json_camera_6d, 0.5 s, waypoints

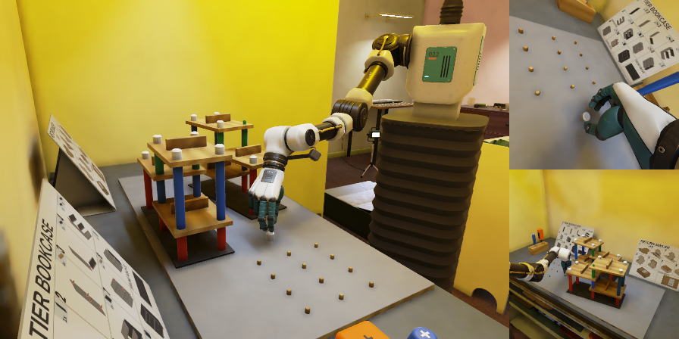R 43 138 882, -1 95 30, -36 27 -89, 30, tips 15 24 124, 23 69 125, 6 70 125, -10 40 66, -22 39 59. Base. Camera 450, 1 -96 -30
{"arm": {"position": [0.043, 0.138, 0.882], "rotation": [0.933, 0.114, -0.340, -0.359, 0.274, -0.892], "gripper": 0.030, "thumb": [0.015, 0.024, 0.124], "index": [0.023, 0.069, 0.125], "middle": [0.006, 0.070, 0.125], "ring": [-0.010, 0.040, 0.066], "little": [-0.022, 0.039, 0.059]}, "base": [0.000, 0.000, 0.000]}

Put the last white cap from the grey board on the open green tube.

{"arm": {"position": [0.041, 0.153, 0.887], "rotation": [0.930, 0.121, -0.346, -0.366, 0.267, -0.891], "gripper": 0.027, "thumb": [0.015, 0.027, 0.124], "index": [0.023, 0.067, 0.125], "middle": [0.006, 0.067, 0.125], "ring": [-0.010, 0.040, 0.065], "little": [-0.021, 0.039, 0.059]}, "base": [0.000, 0.000, 0.000]}
